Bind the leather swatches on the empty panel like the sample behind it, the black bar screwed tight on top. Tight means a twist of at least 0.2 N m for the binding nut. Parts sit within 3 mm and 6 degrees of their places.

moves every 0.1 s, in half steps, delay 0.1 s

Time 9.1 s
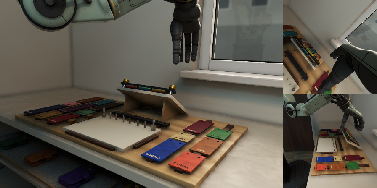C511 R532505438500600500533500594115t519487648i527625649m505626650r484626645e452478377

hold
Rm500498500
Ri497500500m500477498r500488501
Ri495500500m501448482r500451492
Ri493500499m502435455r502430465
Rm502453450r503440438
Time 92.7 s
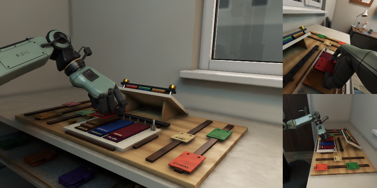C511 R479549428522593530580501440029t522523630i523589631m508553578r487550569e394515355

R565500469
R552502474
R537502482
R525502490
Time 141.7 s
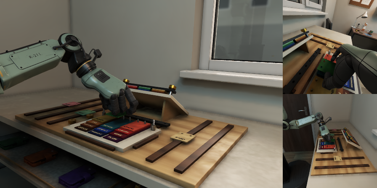C511 R485550433524593529579499439029t522523630i522589631m508554577r486550570e398515361

hold
R500500500
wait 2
R500510500499498501500
R500520500496498504500
R500520500
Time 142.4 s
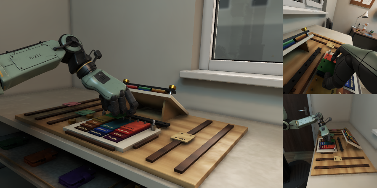C511 R485552433522593529580499440029t522523630i522589631m508554577r486550570e398515361

R500514500
R499510499
R499510499
R500510500
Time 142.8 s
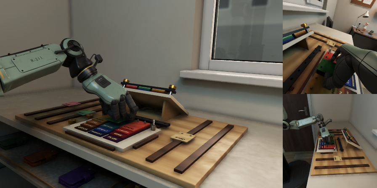C511 R485555432521594528580500440029t522523630i522589631m508554577r486550570e398515361

R500510500
R500506500t499503499
hold
hold
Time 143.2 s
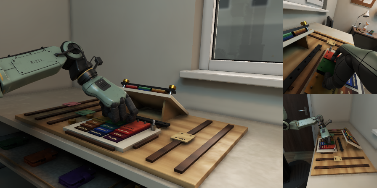C511 R485557433521594528580500440029t522523630i522589631m508554577r486550570e398515361

R500496500i500497499
R500494500t500501500i500499500
Rt500500501i500501500
R500498500t500499502
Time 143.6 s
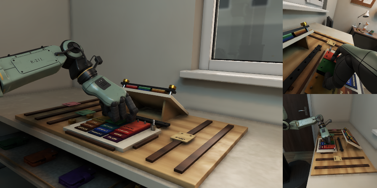C511 R485556432521594528580500440029t521523630i522589631m508554577r486550570e398515361

Rt499499502i500501500
Rt499498503i499503504m500499504r500499503
R500498500t499498502m500499507r500499506
R500490500t499498502i498503505m500500507r500499507
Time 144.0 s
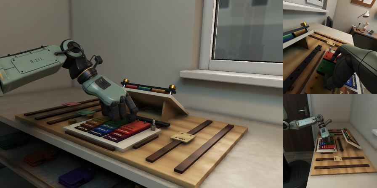C511 R485556432521594528580500440032t521521633i522592633m508553580r486550571e398515361

R504480498t499498502m500500507r500499506
R519474493m500500505
R537472485t500499501m500500504r500499502
R558482474t501500500m500500502
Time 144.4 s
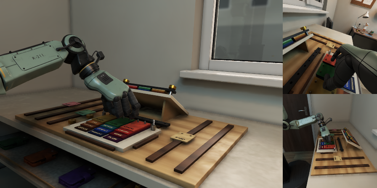C511 R488551431521594528580500440035t520519636i520594637m508552588r486548578e399515361

R574492467501502499500r500500501
R584498462
R590500459500500497500
R594500457501500496500
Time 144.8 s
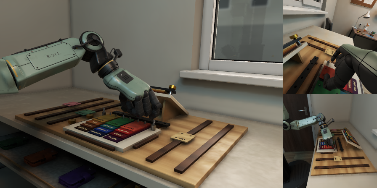C511 R505550424522593529580500440035t521519635i520594637m508553589r486548579e404514364

R592500459
R587500462
R579504465
R562514472
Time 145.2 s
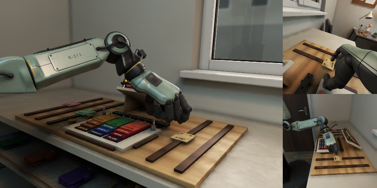C511 R524550415522593529580500440035t521519635i520594637m508553589r486548579e413513366

R541522480501500499500
R523526489
R510526495
R501516499
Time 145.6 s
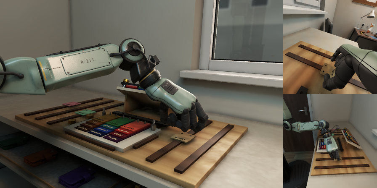C511 R533555412523593530580500440035t521519635i520594637m508553589r486548579e418511367

R499508501
R499504501
hold
hold
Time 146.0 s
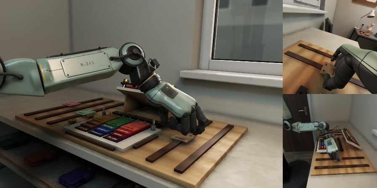C511 R533557412523593530580499440035t521519635i520594637m508553589r486548579e418511367

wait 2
R500512500500502500500
R501524499
R501522499500502500500
R500514500
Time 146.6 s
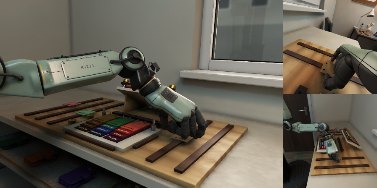C511 R533560411523593530579499439035t521519635i520594637m508553589r486548579e418511367

R500510500
R499506499
hold
R500500500t500501497i500498497
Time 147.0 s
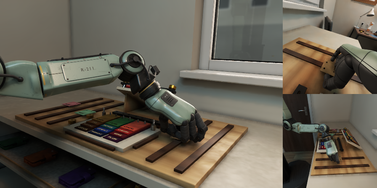C511 R533562411524593529579500439035t521519635i520594637m508553589r486548579e418511367

Rt501505493i501495493
hold
Rt501504497i501496497
Rt500501500i500501499
Rt500500501i501498499m500500499
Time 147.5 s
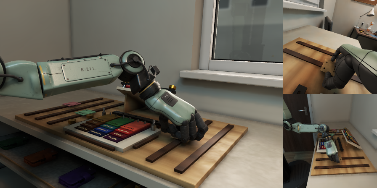C511 R533562411524593529579499439028t522523629i522589630m508553589r486548579e418511367

Rt500502501i501496499m500500496r500500496
Rt500502500
Rt500503499m500500496
Rt500504498m500500496r500500497
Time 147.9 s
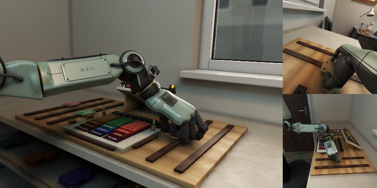C511 R533562411524593529579499439029t522523631i522589630m508553586r486548576e418511367

Rm500500496r500500497
Rm500500496r500501497
R500494500i500496499m500500496r500501497
R500484500
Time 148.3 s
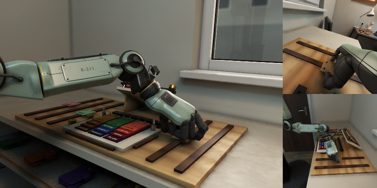C511 R533562411524593529579499439029t522523630i522589631m508553581r486549573e418511367

R499472501m500501498r500501497
R493462505
R478456513
R459456522
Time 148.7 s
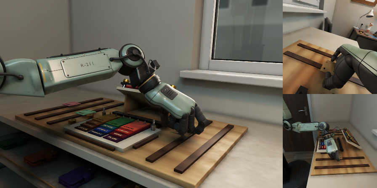C511 R532556412524593529579499439029t522523630i522589631m508553578r486550570e418511367

R437472535
R423490544
R417500549
R417500549500498500500
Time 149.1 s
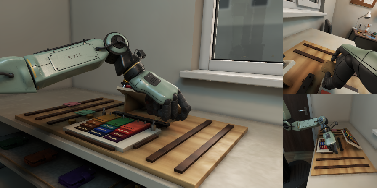C511 R520550419524593529579499438029t522523630i522589631m508554578r486550569e411513367

R415502548
R414502549
R414502549
R417500549
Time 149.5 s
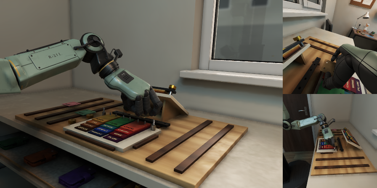C511 R501550429524592529579499439029t522523630i522589631m508554578r486550569e404514365

R422502546
R429502541500498500500
R441502533
R452502527
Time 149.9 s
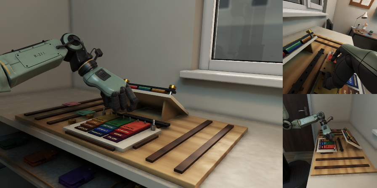C511 R484550439525592529579498439029t522523630i522589631m508554578r486550569e400514365

R466502521
R477502514
R486504509
hold
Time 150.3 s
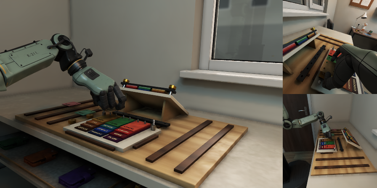C511 R476550444525592529579498439029t522523630i522589631m508554578r486550569e399514366

R499502501
hold
hold
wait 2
R500510500500500503500
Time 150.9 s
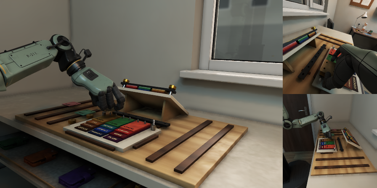C511 R475551444524592530580498439029t522523630i522589631m508554578r486550569e399514366

R497518500
R499518501
R499512501
R500510500
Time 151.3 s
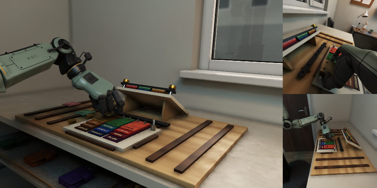C511 R475554445523593530580499439029t522523630i522589631m508554578r486550569e399514366

R500510500
R500510500
R500508500
R500506500
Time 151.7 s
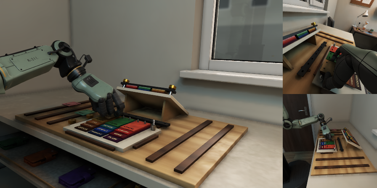C511 R475556445523593530580500439029t522523630i522589631m508554578r486550569e399514365

hold
hold
hold
R499496499t500502499i501498499
R499494499t501500500i500499500
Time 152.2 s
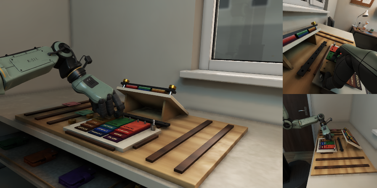C511 R475557445523593530580500439029t522523630i522589631m508554578r486550569e399514365

R500494500t500499501i500501501
Rt498499502i499501502
Rt499498503i499502503m500500501r500500501
Rm500499505r500499505
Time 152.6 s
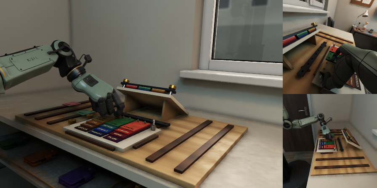C511 R474556444523593530580500439030t522522631i522590632m508554578r486550569e399514365

Rt500498502i500502502m500500507r500499507
R499490501t498498502i499502503m500500507r500499507
R493480505t499498502m500500506r500499505
R480476517t499499502m500499504r500499503
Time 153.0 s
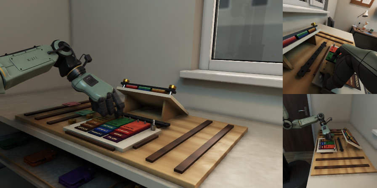C511 R474555445523593530580500439034t521520634i521593635m508553585r486549576e399514365

R466478529m500499503r500500502
R453484547t501500500
R444492560t501500500m500500501
R439496572
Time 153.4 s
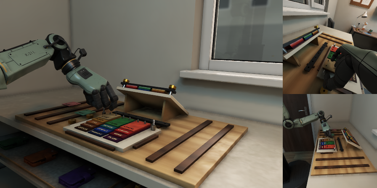C511 R467550451523593530580499439035t520519635i520594637m508552589r486549579e399514370

R435498579
R434500581
R434500581
R434500581
